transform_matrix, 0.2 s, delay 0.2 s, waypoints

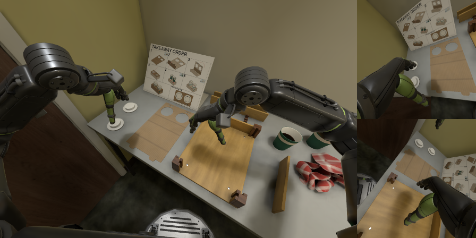R 375 -73 970, -11 -18 -98, 52 83 -21, 96, tips 15 -12 123, 21 106 124, 4 106 125, -13 107 122, -28 104 102. L 422 238 1033, 0 0 -100, -100 0 0, 96, tips 15 12 123, 21 -106 124, 4 -106 125, -13 -107 122, -28 -104 102. Base. Camera 104 5 1341, 67 5 -74, 8 -100 0
right matrix: -0.848 0.517 -0.114 0.375 0.530 0.830 -0.176 -0.073 0.004 -0.210 -0.978 0.970; gripper: 0.096; thumb: 0.015 -0.012 0.123; index: 0.021 0.106 0.124; middle: 0.004 0.106 0.125; ring: -0.013 0.107 0.122; little: -0.028 0.104 0.102
left matrix: 0.000 -1.000 -0.004 0.422 -1.000 0.000 0.000 0.238 0.000 0.004 -1.000 1.033; gripper: 0.096; thumb: 0.015 0.012 0.123; index: 0.021 -0.106 0.124; middle: 0.004 -0.106 0.125; ring: -0.013 -0.107 0.122; little: -0.028 -0.104 0.102
base: 0.000 0.000 0.000

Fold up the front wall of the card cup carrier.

right matrix: -0.851 0.514 -0.109 0.374 0.525 0.833 -0.177 -0.072 0.000 -0.208 -0.978 0.970
left matrix: 0.001 -1.000 -0.002 0.422 -1.000 -0.001 -0.001 0.238 0.001 0.002 -1.000 1.033
base: 0.037 -0.015 0.086
